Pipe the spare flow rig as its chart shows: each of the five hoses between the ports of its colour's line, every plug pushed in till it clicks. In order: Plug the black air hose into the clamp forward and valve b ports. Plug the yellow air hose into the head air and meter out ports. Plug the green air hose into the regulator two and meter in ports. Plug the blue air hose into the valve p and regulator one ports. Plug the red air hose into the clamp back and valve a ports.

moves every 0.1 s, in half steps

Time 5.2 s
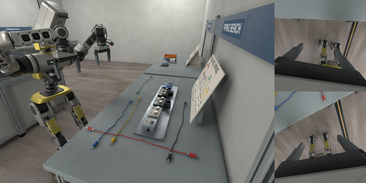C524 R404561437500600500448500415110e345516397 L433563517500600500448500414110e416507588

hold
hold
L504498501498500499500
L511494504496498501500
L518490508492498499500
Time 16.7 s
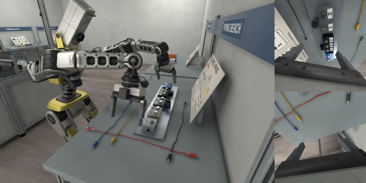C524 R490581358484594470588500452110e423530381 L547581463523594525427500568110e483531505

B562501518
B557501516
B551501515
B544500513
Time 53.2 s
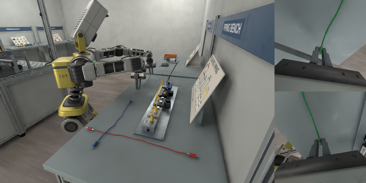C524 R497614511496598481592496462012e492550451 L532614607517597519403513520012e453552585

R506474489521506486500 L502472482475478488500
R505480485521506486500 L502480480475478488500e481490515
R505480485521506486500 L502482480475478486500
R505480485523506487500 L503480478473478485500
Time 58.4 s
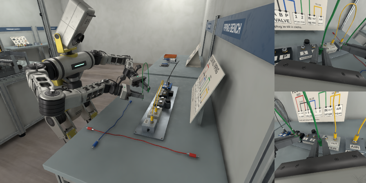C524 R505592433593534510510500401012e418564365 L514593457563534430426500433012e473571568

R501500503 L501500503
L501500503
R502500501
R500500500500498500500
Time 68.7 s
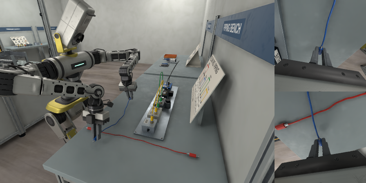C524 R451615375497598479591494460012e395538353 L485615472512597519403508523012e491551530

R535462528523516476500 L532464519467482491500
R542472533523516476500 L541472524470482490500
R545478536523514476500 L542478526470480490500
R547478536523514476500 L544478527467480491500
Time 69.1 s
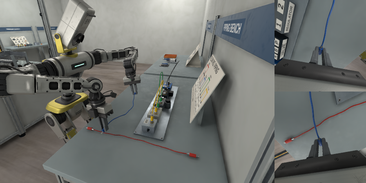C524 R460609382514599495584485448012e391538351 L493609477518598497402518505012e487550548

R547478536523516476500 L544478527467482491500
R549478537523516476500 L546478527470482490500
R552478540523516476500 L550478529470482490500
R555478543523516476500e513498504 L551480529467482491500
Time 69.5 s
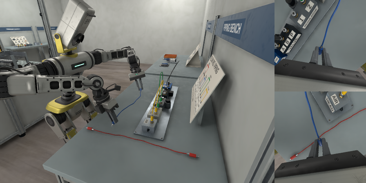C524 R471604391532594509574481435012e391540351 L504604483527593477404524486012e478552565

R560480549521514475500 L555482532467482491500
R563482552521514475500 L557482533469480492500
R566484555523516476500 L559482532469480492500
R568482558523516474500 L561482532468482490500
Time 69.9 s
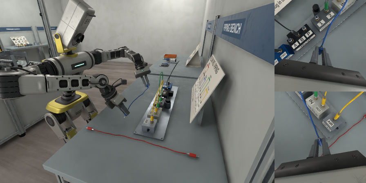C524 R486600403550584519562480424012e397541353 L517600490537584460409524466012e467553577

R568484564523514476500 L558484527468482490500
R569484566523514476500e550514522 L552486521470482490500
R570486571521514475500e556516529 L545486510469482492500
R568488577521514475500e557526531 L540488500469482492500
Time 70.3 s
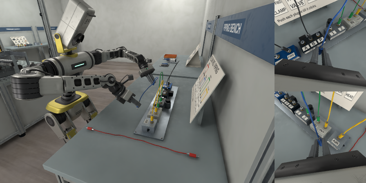C524 R501597418567570525550483415012e408544358 L528596494549569447416520449012e461554583

R568490583520516477500 L535490488471482491500
R568492587520514477500 L530492480471482491500
R568490589520514477500 L523492474471484491500
R566490589520514477500 L519492473471484493500
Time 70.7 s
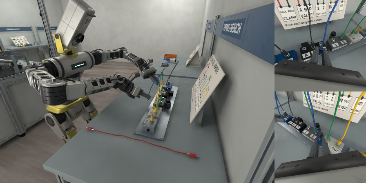C524 R515594438580554527538490408012e422554368 L534595490560553441425513435012e461555582

R568490589520514477500e557566571 L520490471471484493500
R566494587520516477500e552564580 L522492471471484493500
R566498580517514480500 L526498471475484492500
R564506567514510483500 L531504470479488493500
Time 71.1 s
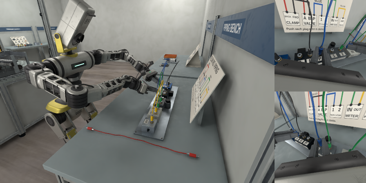C524 R530593456589538525528499404012e433568385 L539594483570538439434503425012e465559579

R559518544508506490500 L534516467487492496500e531522470
R551528523 L535528469
R531526508501502498500 L523524480
R510520501 L508518494
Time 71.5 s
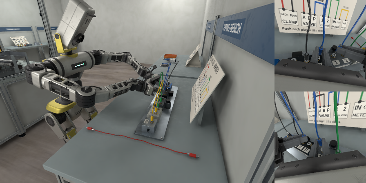C524 R539599461591534524526501403012e438574397 L545599478572535440435500424012e471564573

R500510500 L500508500
R501504498
R501502498
hold
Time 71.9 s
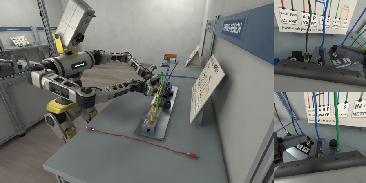C524 R539599461591534524526501403012e437575398 L545599478572534440436501424012e471564572

hold
hold
hold
hold
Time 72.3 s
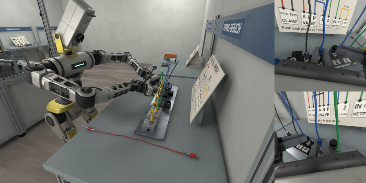C524 R539599461591534524525501403012e437575398 L545599478572535440435501424012e471564572

hold
R500504500 L500506500
R500510500 L500510500
R500516500 L500514500
R500518500 L500516500
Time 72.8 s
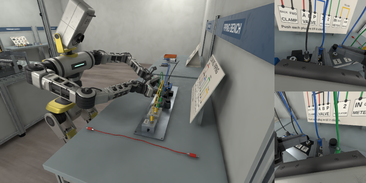C524 R539601461591534524525501403012e437576398 L545601478572535440435501424012e471565572

R499520502 L500518500
R499520502 L500520500
R500530500 L499530502499500502500
R500538500e498510506 L499538502
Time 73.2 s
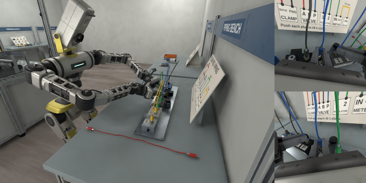C524 R539604461591532524526500403012e436579399 L545604478572532439435501424012e471568572

R500542500e498510506 L500542500
R502546501 L500548500
R500540500 L500540500
hold
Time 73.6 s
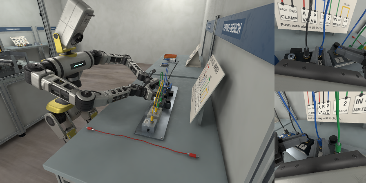C524 R539605461592530524525500403012e436581399 L545605478573530439436501423012e471570571

R500532500 L500532500
R502524501 L500524500
R502510501 L500512500
R500500500 L500500500
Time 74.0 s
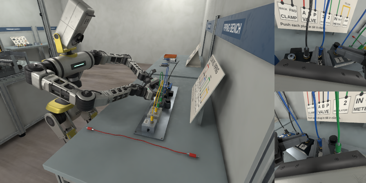C524 R539605461592532524525500403012e436579399 L545605478573532439436500424012e471569572

R500496500 L500498500
hold
hold
hold
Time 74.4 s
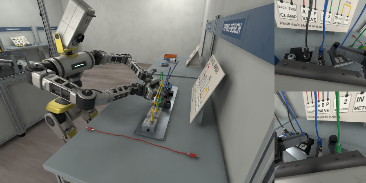C524 R539605461591534524525501403012e437578399 L545605478572534439435500424012e471568572

R500496500500500500510 L497496501500500500510
R500496500501500498508 L497496501500500500509
R496500499 L497500503
R481500494 L487500513
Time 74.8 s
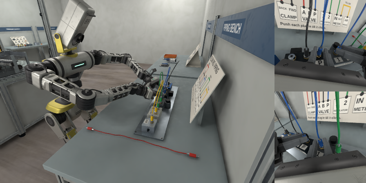C524 R539604461591534524526501403020e436578398 L545604478572534439435500424021e471567572

R461494490 L471494524
R445490482497498501500 L455488534
R434488477496496501500e474490439 L446486531501500503500
R433488461487488502500 L442490504505496510500
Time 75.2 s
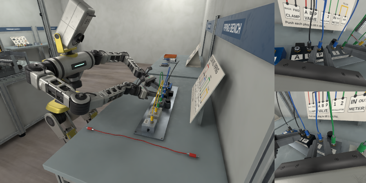C524 R527602457591534525527499404020e432578388 L536602484572535440436500423021e464563579

R434488449477480505500 L441494475509494518500
R437490442474476508500 L440496457512494523500
R437490442472476508500 L439494455512494523500
R436490439470474507500e456412435 L437494454512494523500e539498464
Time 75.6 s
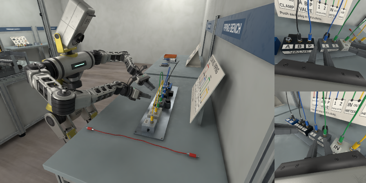C524 R513600445584543532542484411020e424566371 L523601477568550446440496420021e468563576

R436490439472474510500 L437494454510494522500
R436490437472474510500 L439494455510494522500
R436490437472474508500 L439494455511494525500
R436490437472474508500 L436494456512494523500
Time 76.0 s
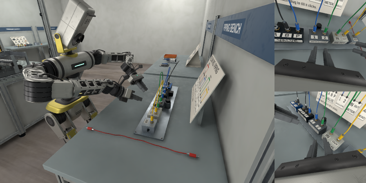C524 R499597432575555537560469426020e412546360 L509599467560565454444492417021e478563565

R436490439470474509500e446386493 L436494456512494523500
R436490437470474509500e446386506 L438494457512494523500
R439490436472474508515e444394516 L441494456510494522515e535488417
R449490437475478507500e451418516 L446494459510494520500
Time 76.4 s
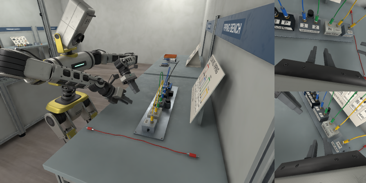C524 R485596419564567538575459447032e400523360 L495598457550578462450490414036e487562547

R460492443475482505500e451468497 L453498464509494518500
R463496444475480507500e447520470 L453500464508494520500
R466498436474476508500e444550459 L450502459510494522500
R468500429474474508500e449556462 L450504454510494522500
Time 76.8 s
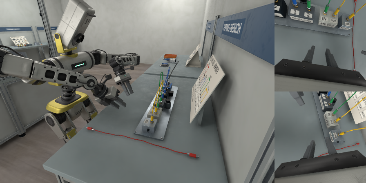C524 R476594406555577533583455468035e388524355 L484598449539587470456489411036e491561531

R473502428472474508500e461550472 L450508454510494522500
R480502426470474507500e471544480 L450508454510494522500
R482504425470474507500e478528489 L452508455512494523500
R480506424472476508500e483512494 L452508455512494523500
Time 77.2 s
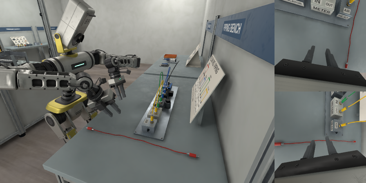C524 R471595389544586526589456495035e380534350 L473599439525595479462490408036e491562514

R482504427472476508500e486500498 L452508455510494522500
R482504427472474508500e490498499 L452510455510494522500
R482502425470474507500e492500499 L452508455510494522500
R481504422470476507500e492500499 L450508454510494522500
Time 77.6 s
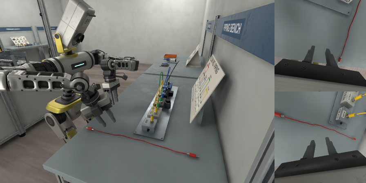C524 R467595373535592514590462521035e378534350 L462601429509599488468491406036e487563499

R482504425472476508500e492498499 L450508454510494522500
R482502425473476506500e490502499 L452506455510494522500
R483500423471474505500e489514496 L452506455510494522500
R483502423470474507500 L450506454510494522500
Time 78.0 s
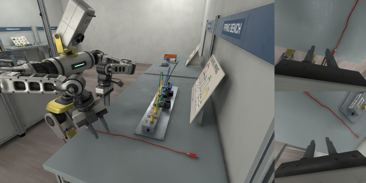C524 R463596356529596500585474545035e375535349 L451603419492600496474494404036e481565486

R482502425472476508500 L450506454510494522500
R482502425472476508500 L452506455509494524500e465502451
R483500423472476508500 L452506455509494524500e467488453
R484500425473478506500 L455510456508494520500e465490457
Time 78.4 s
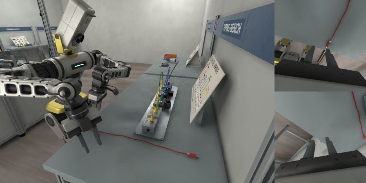C524 R459596339525596485576490564035e373537349 L440604409475597503479498402036e474565475

R482500431477482505500 L461520458508496515500
R485500443486488504500 L469530467505496512500
R488502458493494502500e490516497 L483536475
R492500474e490516497 L494532486
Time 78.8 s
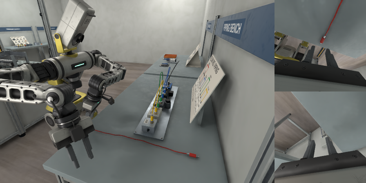C524 R456596326524594477569500572035e371539348 L434610401466594506482500402036e466567468

hold
L500504500500500500500
L502500501
hold
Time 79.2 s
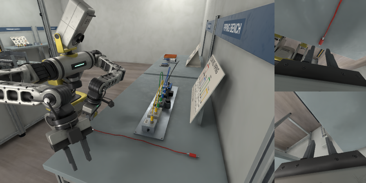C524 R455596325524594476569500572035e370540348 L433612400466594506482500402036e466568467

L500504500
L500518500
L501532498
L501544498
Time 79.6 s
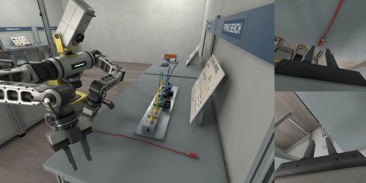C524 R455596325524594476569500572035e370540348 L434616400466594506482500402036e465570467

L501544498
L501536498
L500522500
L500510500
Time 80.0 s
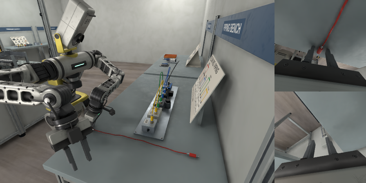C524 R455596325524594476569500572035e370539348 L434624400466594507482500402036e464574468

hold
hold
L502502501501500498464
hold
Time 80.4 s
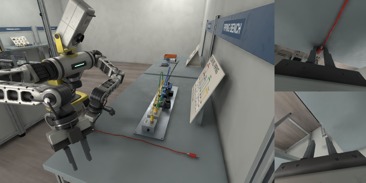C524 R455596325524594476569500572035e370539348 L434624400466594506482500402013e464574468

hold
L500502500500500500500
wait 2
L501484503499506497500
L503466505496514494500
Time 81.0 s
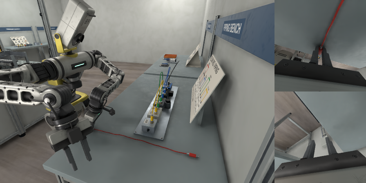C524 R455596325524594476569500572035e370540348 L434622400467594507480500402012e464573468

L502456507494520494500
L501458509494526492500
L501468511492530491500
L498476512490530491500
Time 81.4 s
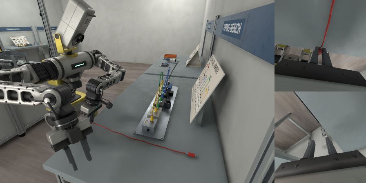C524 R455596325524594476569500572035e370539348 L434614402474596507462496408012e466568468

L498482512491530489500e511480506
L498484512491532489500e510478503
L498484512493532489500
L499482510493532489500
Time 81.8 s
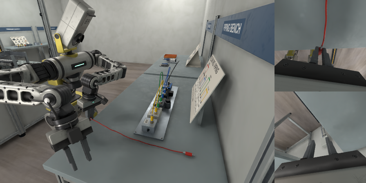C524 R455596325524594476569500572035e370539348 L434610405484599505441494420012e468564469

L499482510491532489500
L499484510490532491500
L499484510490532491500
L497482510491532489500
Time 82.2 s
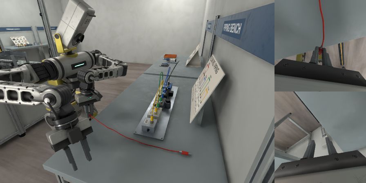C524 R455596325524594476569500572035e370539348 L433606407493600501422495437012e470561470

L497482510491532489500
L497484510491530489500
L499484510492528491500
L498486508494524492500
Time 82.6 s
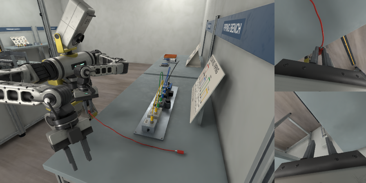C524 R455596325524594476569500572035e370539348 L433603409501600495410498457012e472558472

L498490506496518494500
L499494504497510497500
L499498502498504499500
L500500500
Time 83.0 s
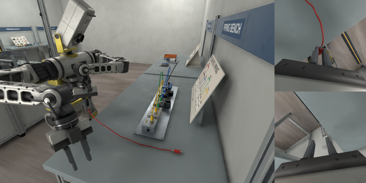C524 R455596325524594476569500572035e370539348 L433601410503600492406500466012e473557472

hold
hold
B501500504
B503500516
B505500533
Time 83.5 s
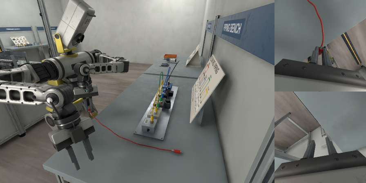C524 R458596326525594477568500573035e373540348 L434601411503600492407500464012e473557474

R504500501 L504500501 B508500548
B510501559
R504500501 B511501565
B511501565
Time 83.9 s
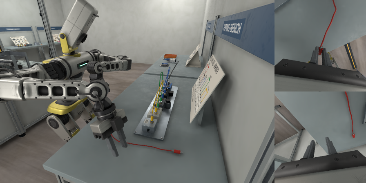C524 R487596340528594481554500584035e400539347 L449601419504600493414500449012e476557488

B510500561
B508500551
B506500538
R496500499 B504500521
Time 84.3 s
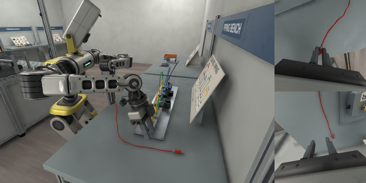C524 R511596357531594486541501591035e424539350 L461601429505600493423500436012e477557502

hold
R497500497 L499500497
hold
hold
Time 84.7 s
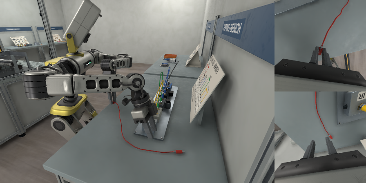C524 R512596358531594486540500592035e425540350 L461601430505600494424500435012e477557502

hold
R516510501500496500500
R535522503500492500500
R553532505500490500500
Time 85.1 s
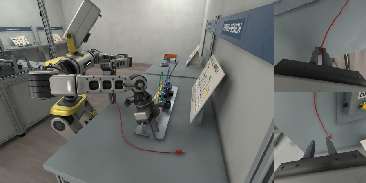C524 R516599359531594487537500593035e428540351 L461601430505600493424500435012e477557502

R566536505500488500500
R570540506500486500500
R570542506501484498500
R563536506501486498500
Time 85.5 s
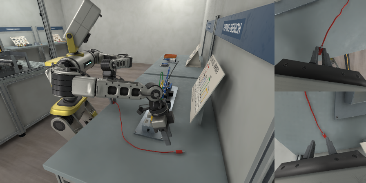C524 R531607360532594491527500596035e442543358 L462601430505600493424500435012e477557502

R553530505501490498500
R537522502501492498500
R523514501498494499500e523506520
R510506501
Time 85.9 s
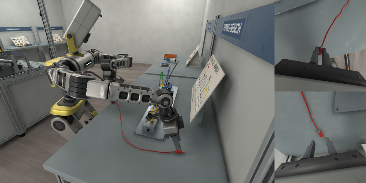C524 R539613360533594493521500598035e450547365 L462601430505600493424500435012e477557502

hold
hold
R501500498
hold
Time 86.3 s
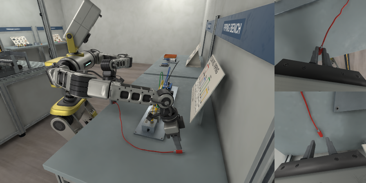C524 R540612360533594493521500598035e451547365 L462601430505600493424500435012e477557502

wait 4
R498500499
hold
hold
hold
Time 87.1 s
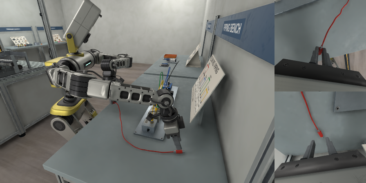C524 R540612360533594493521500598035e451547365 L462601430505600493424500435012e477557502

R502512501500498500500
R504526501500494500500
R503540503502494501500
R503546503503496499500
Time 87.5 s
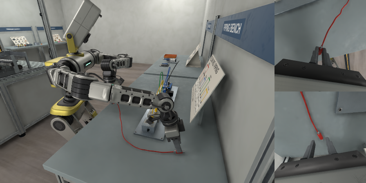C524 R540618361533594494518500598035e452550366 L462601430505600493424500435012e477557502

R501538503501496498500
R500526500
hold
R500504500
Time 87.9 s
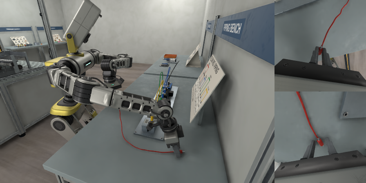C524 R540624361534594495516500599035e452553366 L462601430505600493424500435012e477557502

hold
R500502500500500500465
hold
hold
